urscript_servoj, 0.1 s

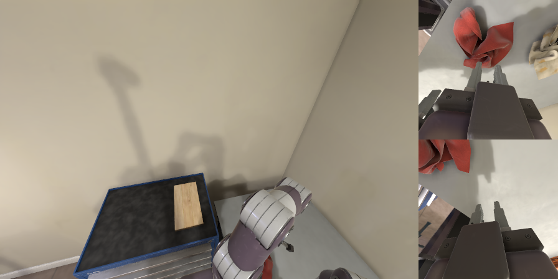R joints -52 75 -6 110 53 0 -58, 279 91 916, 0 1 -100, 83 -55 0, 27. L joints 24 26 72 81 1 0 102, 299 298 938, 1 0 -100, 79 61 1, 30. Torso joints 923. Base. Head 77 34. Camera -39 87 1817, 18 80 -57, 98 -22 0
servoj([-0.9066, 1.3126, -0.1046, 1.9213, 0.9317, 0.0054, -1.0085]) # right
rq_move(181) # right
servoj([0.4265, 0.4508, 1.2618, 1.4174, 0.0202, 0.0006, 1.7839]) # left
rq_move(174) # left
set_torso([0.923])
set_base([0.000, 0.000, 0.0000])
set_head([1.3475, 0.6014])

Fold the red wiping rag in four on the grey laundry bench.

servoj([-0.9549, 1.4817, -0.2161, 1.8230, 0.7868, 0.0267, -0.7079]) # right
servoj([0.5372, 0.6343, 1.2437, 1.2472, 0.0411, 0.0067, 1.7831]) # left
set_torso([0.953])
set_base([0.000, 0.000, 0.0001])
